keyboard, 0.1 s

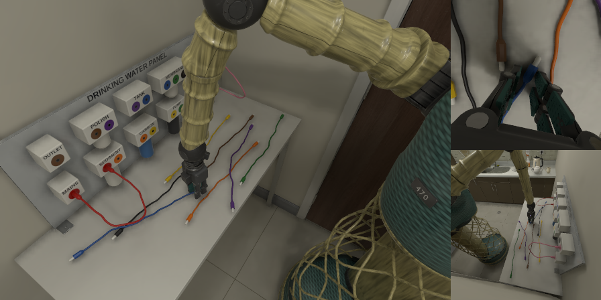R -73 847 599, 2 100 4, 69 1 -72, 26. Base. Camera 867, 3 72 69, 100 -4 0

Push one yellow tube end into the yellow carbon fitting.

> r2 q2 z3
